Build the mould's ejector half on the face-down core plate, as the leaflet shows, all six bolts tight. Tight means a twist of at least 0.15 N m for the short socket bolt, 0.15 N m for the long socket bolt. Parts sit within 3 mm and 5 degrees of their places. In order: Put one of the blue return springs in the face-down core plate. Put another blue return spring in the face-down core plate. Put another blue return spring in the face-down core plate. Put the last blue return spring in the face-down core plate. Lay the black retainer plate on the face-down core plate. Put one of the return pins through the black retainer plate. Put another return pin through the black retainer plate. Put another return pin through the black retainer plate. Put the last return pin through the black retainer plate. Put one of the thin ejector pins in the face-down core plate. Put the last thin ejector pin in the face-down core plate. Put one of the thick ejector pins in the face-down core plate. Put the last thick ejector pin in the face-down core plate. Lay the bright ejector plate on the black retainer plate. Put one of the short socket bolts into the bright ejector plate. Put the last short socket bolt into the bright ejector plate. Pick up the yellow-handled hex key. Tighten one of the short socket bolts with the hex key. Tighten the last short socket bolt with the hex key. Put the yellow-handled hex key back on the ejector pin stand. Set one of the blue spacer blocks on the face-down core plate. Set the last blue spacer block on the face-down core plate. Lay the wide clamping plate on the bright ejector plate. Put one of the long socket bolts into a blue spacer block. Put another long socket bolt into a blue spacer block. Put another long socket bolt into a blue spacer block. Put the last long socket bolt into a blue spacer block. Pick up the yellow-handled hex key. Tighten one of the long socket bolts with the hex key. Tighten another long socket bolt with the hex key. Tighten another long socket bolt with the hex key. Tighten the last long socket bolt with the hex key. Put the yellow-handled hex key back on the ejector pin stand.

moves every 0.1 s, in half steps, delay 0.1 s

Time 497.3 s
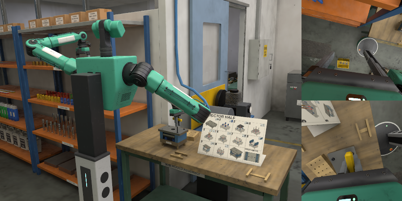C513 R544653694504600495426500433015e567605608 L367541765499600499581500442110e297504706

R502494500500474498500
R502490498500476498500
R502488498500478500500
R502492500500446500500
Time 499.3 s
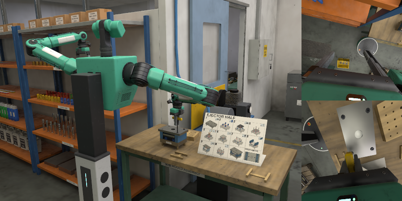C513 R542652697495600504561499580015e580582609 L367541765499600499581500442110e297504706

R499498492500384500500
R501498492500384500500e506478519
R501498492500384500500
R501498494500386500500
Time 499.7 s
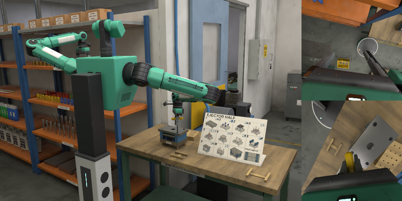C513 R542652695494600499479500598015e581578612 L367541765499600499581500442110e297504706

R503498494500386500500
R505498493500384498500
R506498495500392498500
R502500496500434500500
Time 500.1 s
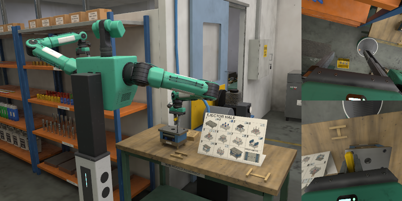C513 R543651695497600494412500547015e582574615 L367541765499600499581500442110e297504705

R502498498500478500500
hold
R500498496500500500500
hold
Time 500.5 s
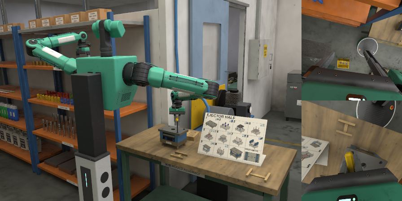C513 R543652694499600493402500519015e582573616 L367541765499600499581500442110e297504705

R500502498
R500504498
R498506498
R500508498500502500500
R500504498500514500500
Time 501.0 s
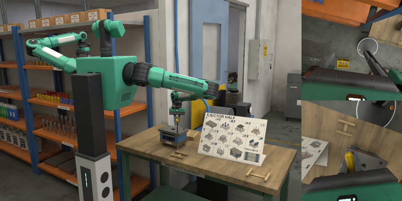C513 R543653694499600493402500519015e582574617 L367541765499600499581500442110e297504705

R498500498500534500500
R496500498502566500500
R496500500502594500500e497512490
R496500502500608500500
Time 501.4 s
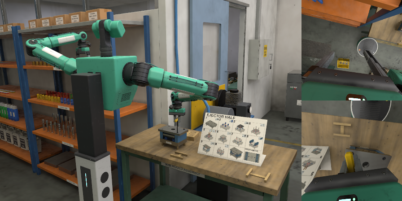C513 R543653694497600494411501545015e582576616 L367541765499600499581500442110e297504705

R496500502500608500500
R498500502502608500500
R498500502502610500500
R500500504502610500500
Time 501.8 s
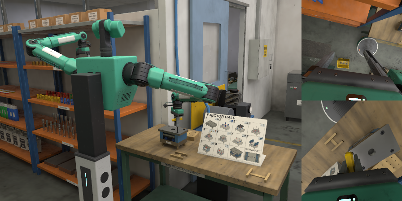C513 R542653696494600499482500598015e580580612 L367541765499600499581500442110e297504706

R502500504500610502500e495512493
R502500504500610502500
R502500502500608500500
R504500502502612498500
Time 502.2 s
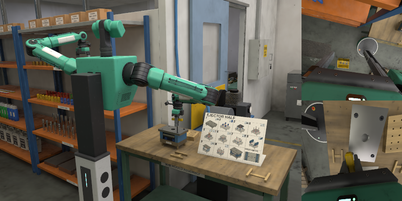C513 R542653697494600503551500586015e580582610 L367541765499600499581500442110e297504706

R504500500502612500500
R506500499500610500500
R506500497500610500500
R506500497500610500500
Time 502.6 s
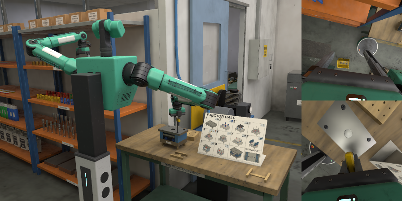C513 R543654697500600506600499510015e577588608 L367541765499600499581500442110e297504706

R506500495500610500500
R504500496500608500500e490522503
R503500494502608502500
R503500494502608502500
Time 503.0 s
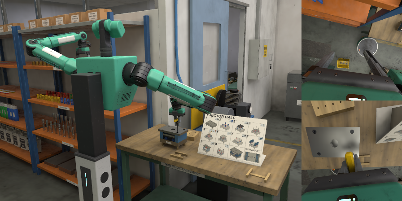C513 R544654697505600505580499441015e575592608 L367541765499600499581500442110e297504706

R501500492500610500500
R501500492500610500500
R501500492500608502500
R499500492500610502500
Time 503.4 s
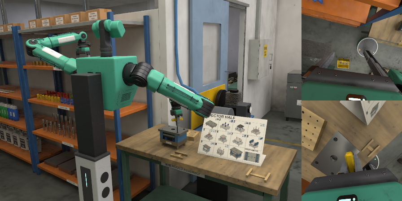C513 R545654696507600500511500401015e572598608 L367541765499600499581500442110e297504706

R497500492500608500500
R497500494500590500500
R497500494500570500500e488516501
R500500496500538500500
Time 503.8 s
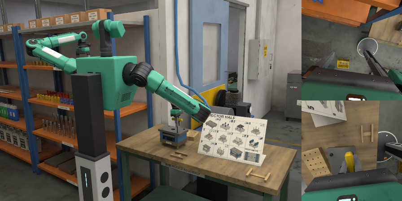C513 R544654695506600495439500421015e567606608 L367541765499600499581500442110e297504706

hold
hold
R500498498500488500500
R502494498500476500500
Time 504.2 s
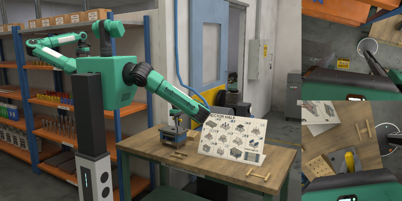C513 R544654695505600494427499432015e567606608 L367541765499600499581500442110e297504706

R502490498500478500500
R500488498500480500500
R502486500500452500500
R502484502500420500500
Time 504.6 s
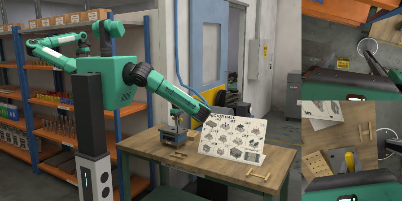C513 R544652695505600495442499418015e569603609 L367541765499600499581500442110e297504706

R502488502500404500500
R500492502500402500500
R500492502502402500500
R498492502502400500500
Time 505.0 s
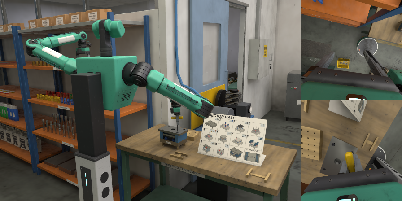C513 R545650696507600498501498400015e572598609 L367541765499600499581500442110e297504706

R498494502500402500500
R498494502500400500500
R496494502500402500500
R494494501500404500500
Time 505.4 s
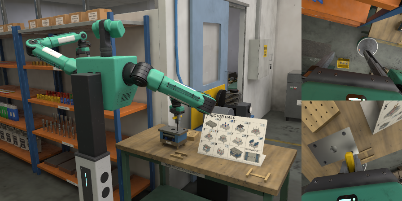C513 R545649697506600504569499427015e575592608 L367541765499600499581500442110e297504706

R496496498500424500500
R498498498500446500500
R498498498500470500500
hold
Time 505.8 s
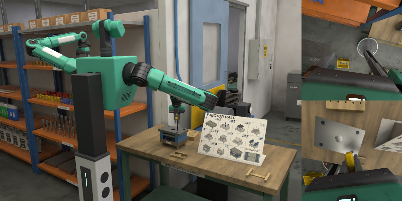C513 R544648697503600506597498477015e577588608 L367541765499600499581500442110e297504706

R500498498
hold
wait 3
R500506498
R498514500
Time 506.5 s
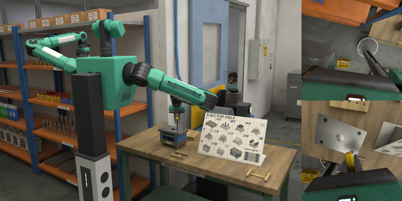C513 R544648697503600506598498481015e577588608 L367541765499600499581500442110e297504706

R498516498e500500504
R500512498
R502506498
R500506498
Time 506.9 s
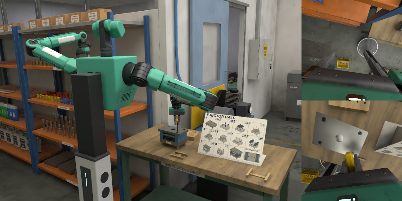C513 R544652698503600506598498481015e577588608 L367541765499600499581500442110e297504706

R500506498
R500508498502502500500
R502504498502518502500
R504500498502536502500
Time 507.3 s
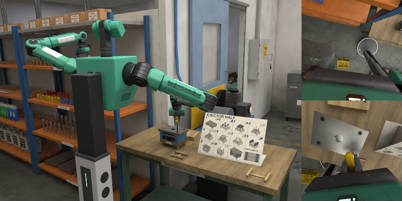C513 R544654697503600506598499479015e577589608 L367541765499600499581500442110e297504706

R502500498502544500500
R502500496502546500500
R500498498500486502500
hold
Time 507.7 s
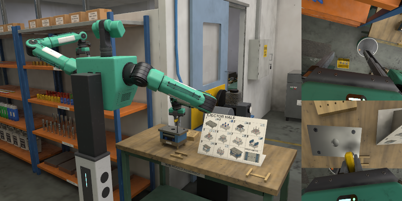C513 R544654697504600506589500454015e576591607 L367541765499600499581500442110e297504706

hold
hold
hold
R502498496500532498500
R502498496502560498500
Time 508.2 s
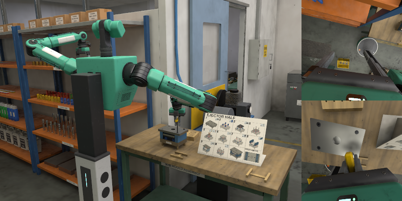C513 R544654697503600506593500464015e576590607 L367541765499600499581500442110e297504706

R502498496502544498500
R500498498500518500500
R500498498
R500498498500500500500
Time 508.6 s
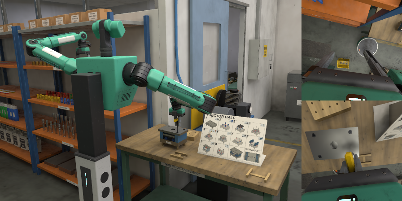C513 R544654697505600505581499442016e575592608 L367541765499600499581500442110e297504706

hold
hold
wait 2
R500498498500496500500
R500498498502488500500
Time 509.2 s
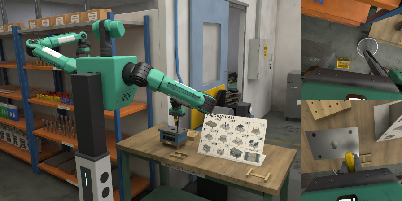C513 R544654697505600505582499443015e575592608 L367541765499600499581500442110e297504706

R498496498502482500500
R498494498502482500500
R500488498500488500500
R500478498500494500500
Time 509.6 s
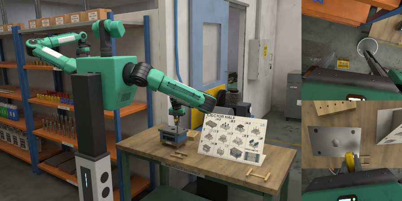C513 R544653697504600507588499453015e576592607 L367541765499600499581500442110e297504706

R502464500500490500500
R504456502498478500500
R507468505496452498500
R511484511496426498500
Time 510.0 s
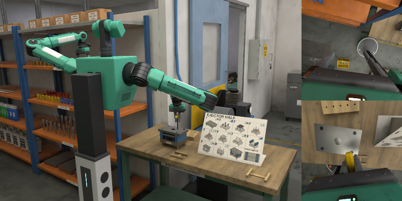C513 R545645698503600506594499466015e577589608 L367541765499600499581500442110e297504706

R514494515494412499500
R516496516494404499500
R516494518496402500500
R516494516498402500500
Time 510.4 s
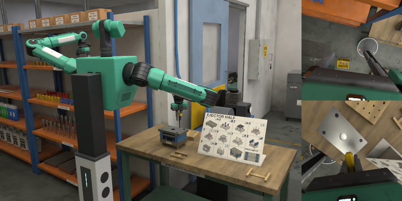C513 R548644702501600503595498532015e579584612 L367541765499600499581500442110e297504706

R516494514498402500500
R516494514498402502500
R516492516498402502500
R514494517498402502500
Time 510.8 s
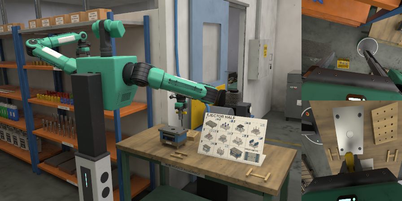C513 R552643705498600501549501587015e580580616 L367541765499600500581500442110e297504705

R514494517500408504500
R514494513500418504500
R511494511500426504500
R509496509500438504500
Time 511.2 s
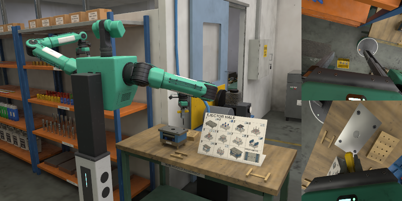C513 R555642709495600498484501599015e581577620 L367541765499600499581500442110e297504705

R509502507502450502500
R507510505502462502500
R504514502500478502500
R502516498500490500500
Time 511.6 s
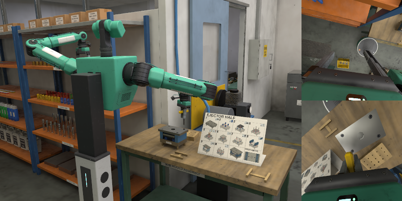C513 R556644711494600497452500588015e581577623 L367541765499600499581500442110e297504705

R500512498
R500506498500498500500
R500502498
hold
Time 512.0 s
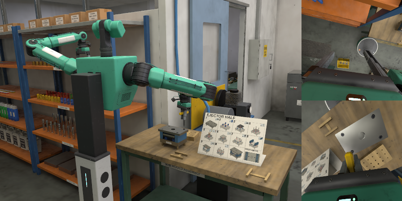C513 R557646711494600496449500586015e580578624 L367541765499600499581500442110e297504705

hold
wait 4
R500508496e500498504
R498516496
R500516498
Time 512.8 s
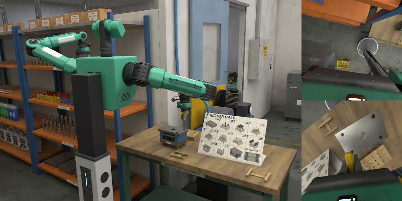C513 R556648711494600496449500586015e580578624 L367541765499600499581500442110e297504705

R500512498
R500510498
R500506498
R500506498
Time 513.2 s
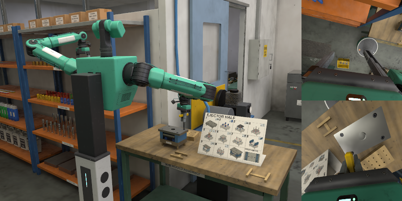C513 R556651711494600496449500586015e580579624 L367541765499600499581500442110e297504705

R500506498500502500500
R500504498500516502500
R500500498500534502500
R498498500500566502500
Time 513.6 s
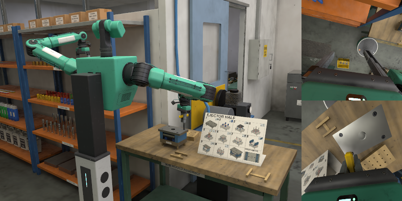C513 R556652712493600496453500588015e579579624 L367541765499600499581500442110e297504705

R498498502500594502500
R498498502500608502500
R500498502500610500500
R502498504500608500500
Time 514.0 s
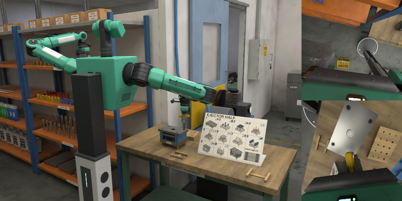C513 R556652713492600502515500599015e579582621 L367541765499600499581500442110e297504705

R504498504500612502500
R504498502500612502500
R506498501500610500500
R506498499500610500500
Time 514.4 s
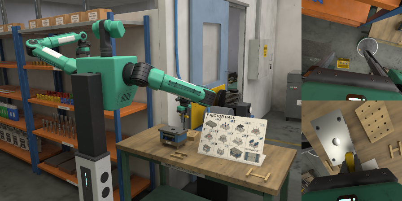C513 R557652714496600507583500555015e578586619 L367541765499600499581500442110e297504705

R506498497500612502500
R506498497500608502500
R506498495498608500500
R505498493500610500500
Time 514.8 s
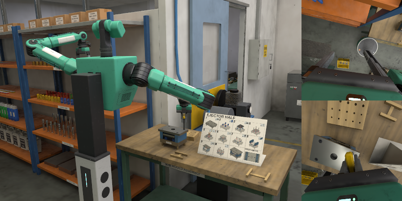C513 R558652714502600508597500476015e576590618 L367541765499600499581500442110e297504705

R505498493500612502500
R503498492500610502500
R503498492500610500500
R501498492500612500500
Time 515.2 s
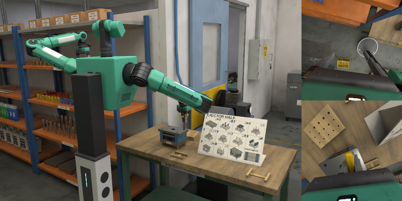C513 R559652713507600504548500412015e573596619 L367541765499600499581500442110e297504705

R501498492500612502500e483522512
R499498492500610502500
R499498492500610500500
R497498492500610500500
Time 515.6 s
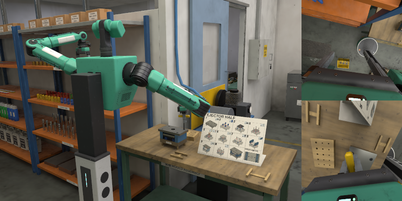C513 R559652711507600496457500410015e568603622 L367541765499600499581500442110e297504705

R497498492500602500500
R497498494500564500500
R500498496500522500500
hold
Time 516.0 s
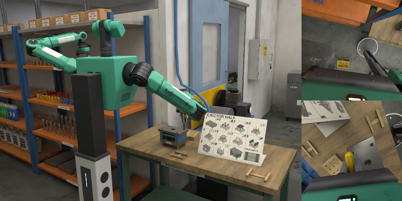C513 R559652711504600493415500448015e565607622 L367541765499600499581500442110e297504705

hold
R502496498500486500500
R502492498500474500500
R502490498500476500500
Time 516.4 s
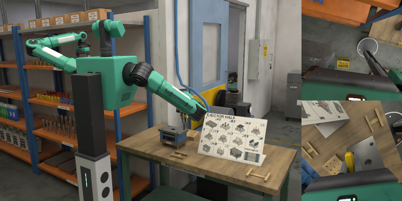C513 R559652711504600493416500446015e565607622 L367541765499600499581500442110e297504705

R500490498502478500500
R502488500502448500500
R504486502500412500500
R502488502500396500500
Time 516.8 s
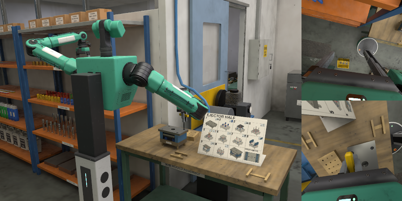C513 R559650711506600495434500425015e567604622 L367541765499600499581500442110e297504705

R500494504502390500500
R500496504502388500500
R498496504502390498500
R498496502502390498500
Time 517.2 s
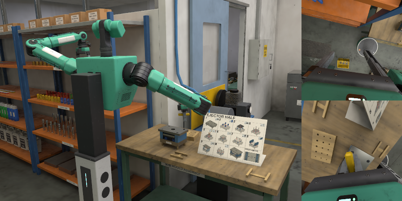C513 R560649712508600500509500400015e572597620 L367541765499600499581500442110e297504705

R496496502500388500500
R496496502500390500500
R494496503500390500500
R494496501500390500500
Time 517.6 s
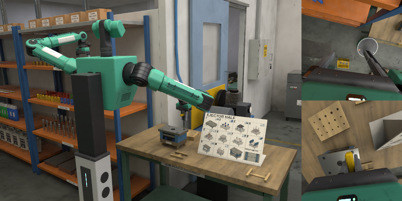C513 R559649714505600506580500440015e575591619 L367541765499600499581500442110e297504705

R494496499502390500500
R494496497502390500500
R493494495500388500500
R493496495500390500500
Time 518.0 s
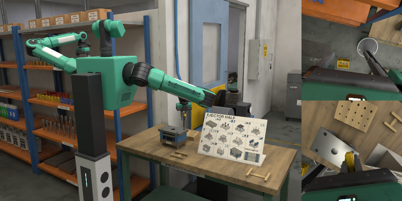C513 R558648714499600508598500519015e577586619 L367541765499600499581500442110e297504705

R495496494502390500500
R495496493502388500500
R497496490500390498500
R499496490500388498500
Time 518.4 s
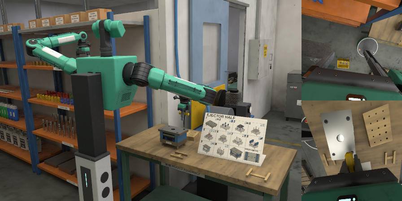C513 R556648713493600505552500585015e579582620 L367541765499600499581500442110e297504705

R499496492500388500500
R501496492500390500500
R501496492500388498500
R503496492500390498500
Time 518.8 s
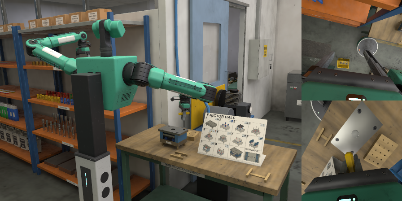C513 R556647712492600498471500596015e580579622 L367541765499600499581500442110e297504705

R503496494500396500500
R503498494500416500500
R504498496500442500500
R502498496500472500500
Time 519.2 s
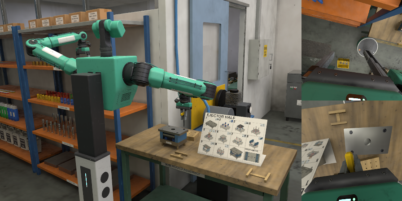C513 R557647711496600493411500546015e580576625 L367541765499600499581500442110e297504705

hold
hold
R500498498500500500500
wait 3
R500506498502500500500
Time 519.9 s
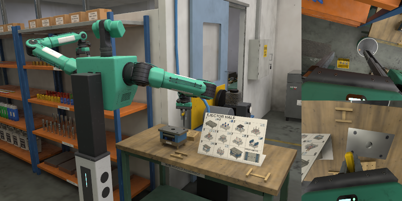C513 R557647711497600492408500539015e580576626 L367541765499600499581500442110e297504705

R500514498
R500516498
R500512498
R500508498
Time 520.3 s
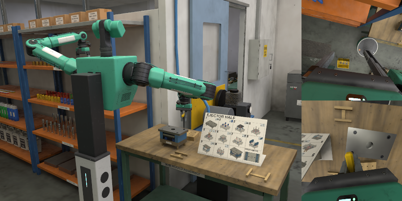C513 R557650711497600493408500539015e580577626 L367541765499600499581500442110e297504705

R500506498
R500506496
R500508496500502500500
R500504498500516500500
